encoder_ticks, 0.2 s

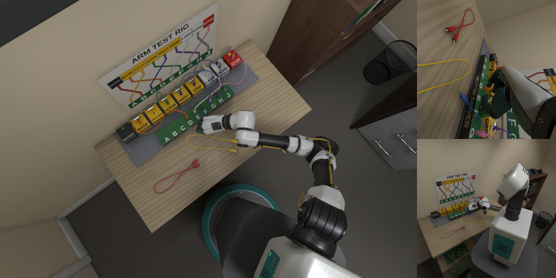R joints -8 49 118 47 -44 -43, 475 -361 87, 51 -26 -82, 58 81 11, 11, tips 17 28 106, 18 66 108, 6 44 74, -10 41 65, -21 39 59. Torso joints 312. Base. Camera 344 -125 1096, 8 -17 -98, -89 -46 1
1957,2609,3396,2586,1551,1561,11,17,28,106,18,66,108,6,44,74,-10,41,65,-21,39,59,312,0,0,2048

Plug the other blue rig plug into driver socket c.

1971,2596,3365,2642,1535,1511,12,17,28,106,18,66,108,6,44,74,-10,40,66,-21,39,59,312,0,0,2048
